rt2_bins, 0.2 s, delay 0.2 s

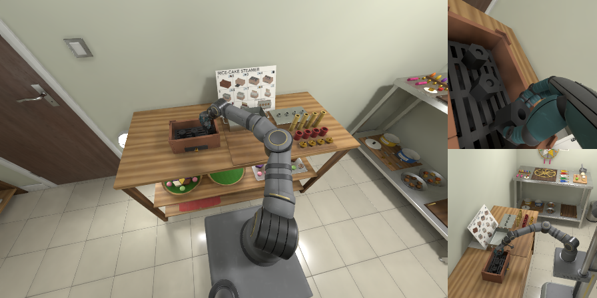R 668 117 120, 8 2 -100, 85 52 8, 34, tips 13 15 104, 20 61 105, 6 61 106. Base. Camera 14 143 711, 61 -13 -79, -20 -98 0

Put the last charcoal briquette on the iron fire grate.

0 127 127 116 128 128 128 196 128 128 128 128 128 128 128 128 128 128 128 128
